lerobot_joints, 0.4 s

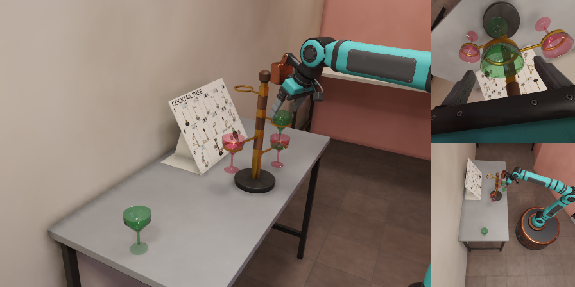R joints 1 -14 106 1 62 -2, 609 -6 310, 44 1 -90, -1 100 1, 100. Camera -118 902 707, 69 -59 -42, -64 -77 4
{"j1.pos": 1.0, "j2.pos": -14.1, "j3.pos": 106.3, "j4.pos": 1.0, "j5.pos": 61.8, "j6.pos": -1.6, "grip.pos": 90}

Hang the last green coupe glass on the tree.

{"j1.pos": -6.0, "j2.pos": -15.3, "j3.pos": 104.2, "j4.pos": 0.3, "j5.pos": 64.9, "j6.pos": -0.1, "grip.pos": 90}
